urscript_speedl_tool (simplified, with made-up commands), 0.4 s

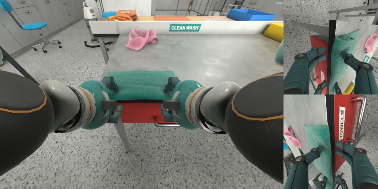R 76 230 186, -10 72 68, 0 69 -73, 30, tips 0 -27 147, 12 20 147, -12 20 147. L -79 232 184, 11 74 66, -1 -67 75, 37, tips 0 34 146, 12 -20 147, -12 -20 147. Base. Head 0 48. Camera 1036, 0 74 67, 100 0 0

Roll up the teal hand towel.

right: speedl(in_tool([-0.002, 0.003, -0.011, 0.16, 0.00, -0.01]), a=5)
right: rq_move(214)
right: set_thumb([0.000, -0.014, -0.001])
right: set_index([0.000, -0.003, 0.000])
right: set_middle([0.000, -0.003, -0.001])
left: speedl(in_tool([-0.002, -0.003, -0.010, -0.15, 0.00, 0.01]), a=5)
left: rq_move(208)
left: set_thumb([0.000, -0.020, 0.001])
left: set_index([0.000, 0.010, 0.000])
left: set_middle([0.000, 0.010, 0.000])
set_base([0.000, 0.000, 0.000])
set_head([0.00, 0.00])
